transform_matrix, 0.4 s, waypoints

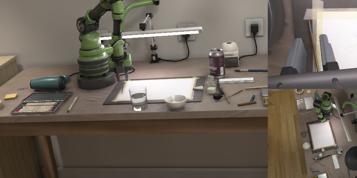R 140 60 45, -29 20 -94, 58 81 0, 26. Camera 1765 -856 648, -81 48 -34, 54 83 -12
matrix: -0.763 0.580 -0.286 0.140 0.545 0.815 0.198 0.060 0.347 -0.005 -0.938 0.045; gripper: 0.026

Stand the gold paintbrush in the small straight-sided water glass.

matrix: -0.760 0.588 -0.278 0.131 0.553 0.809 0.199 0.065 0.342 -0.002 -0.940 0.035
